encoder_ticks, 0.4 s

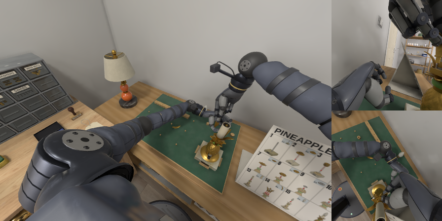R joints 94 -1 -86 63 99 -93 37, 497 85 243, -61 -20 -77, 66 42 -63, 0, tips 15 37 124, 16 53 126, 6 43 72, -10 40 64, -22 39 58. L joints 44 22 -41 57 127 -66 -46, 579 38 108, -37 -78 -50, -64 60 -48, 11, tips 18 -28 106, 17 -66 108, 6 -43 74, -10 -40 66, -21 -39 59. Torso joints 659. Base. Camera 114 51 613, 55 44 -71, 63 -78 0
3123,2039,1071,2762,3174,989,2474,0,15,37,124,16,53,126,6,43,72,-10,40,64,-22,39,58,2548,2301,1577,2694,3488,1292,1530,11,18,-28,106,17,-66,108,6,-43,74,-10,-40,66,-21,-39,59,659,0,0,2048

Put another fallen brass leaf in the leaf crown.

3119,2041,1070,2763,3178,982,2478,0,15,38,124,17,51,125,6,43,72,-10,40,63,-21,39,58,2548,2301,1577,2694,3488,1292,1530,11,18,-28,106,17,-66,108,6,-43,73,-10,-40,66,-21,-39,59,659,0,0,2048
